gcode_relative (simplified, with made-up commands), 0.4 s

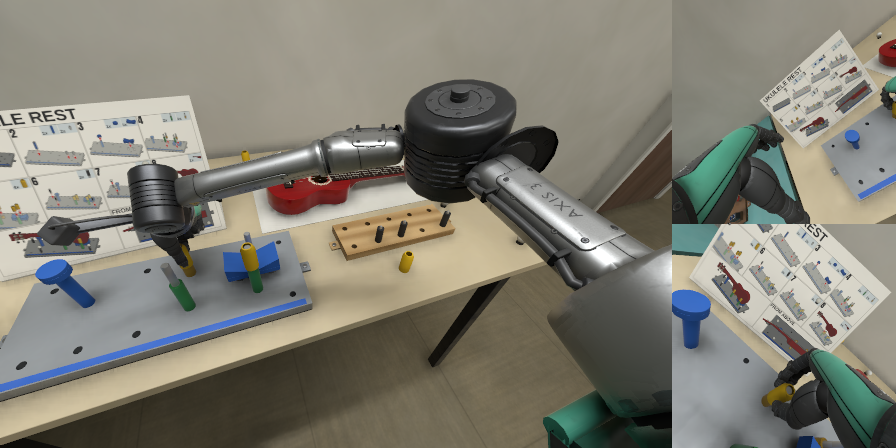R 537 112 78, 0 4 -100, 98 18 1, 16, tips 14 30 125, 24 60 126, 6 62 125, -10 43 56, -22 42 51. L 448 419 325, 0 -1 -100, -100 0 0, 96, tips 15 12 123, 21 -106 124, 4 -106 125, -13 -107 122, -28 -104 102. Base. Head -20 36. Camera 139 -30 472, 68 -28 -68, -34 -94 4

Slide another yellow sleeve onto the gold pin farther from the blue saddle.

T1 G91 G1 X0.6 Y0.3 Z0.7 A0.0 B0.0 C0.0 S14.6
T1 M100 (thumb) -2.2 -13.4 3.3
T1 M100 (index) 1.6 9.2 2.6
T1 M100 (middle) 0.1 5.8 2.2
